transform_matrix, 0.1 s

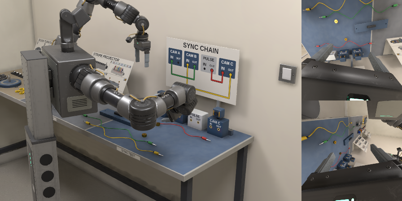R 375 -332 1061, -20 91 -37, -37 28 89, 110. L 456 34 1188, 0 0 -100, 0 100 0, 110. Base. Camera -423 -1942 1745, 40 85 -34, 90 -43 0
right matrix: -0.909 -0.366 -0.199 0.375 -0.313 0.285 0.906 -0.332 -0.275 0.886 -0.373 1.061; gripper: 0.110
left matrix: -1.000 0.000 0.001 0.456 0.000 1.000 0.001 0.034 -0.001 0.001 -1.000 1.188; gripper: 0.110
base: 0.000 0.000 0.000

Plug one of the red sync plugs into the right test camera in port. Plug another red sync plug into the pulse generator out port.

right matrix: -0.815 -0.513 -0.269 0.411 -0.453 0.274 0.849 -0.276 -0.362 0.814 -0.455 1.033
left matrix: -1.000 0.000 0.000 0.456 0.000 1.000 0.000 0.034 0.000 0.000 -1.000 1.188
